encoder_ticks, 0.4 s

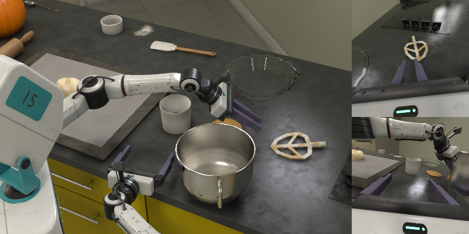R joints 90 14 -100 120 -1 -51 -86, 437 200 59, 57 81 -15, 82 -57 0, 128. L joints 100 31 -93 55 -86 45 3, 790 208 69, 72 -29 -63, -37 -93 1, 27. Torso joints 245. Camera 179 -1087 1235, 20 76 -62, 95 -30 -5
3070,2211,912,3416,2042,1470,1066,128,3185,2401,985,2668,1070,2561,2082,27,245

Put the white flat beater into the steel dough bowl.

3070,2211,912,3416,2041,1471,1066,128,3119,2301,1010,2561,1037,2387,2067,27,245
